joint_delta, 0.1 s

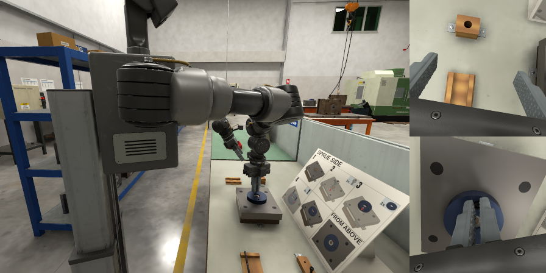R joints 87 -10 -116 73 -65 5 -102, 504 35 96, 0 0 -100, 99 10 0, 8. L joints 95 51 -121 118 -33 -30 -61, 550 264 172, 53 -24 -82, -41 -91 1, 98. Torso joints 874. Base. Camera 68 -622 515, 28 93 -23, 96 -29 0

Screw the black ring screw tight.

R468514561485451458771492 L500500500500501500499500 B500500500
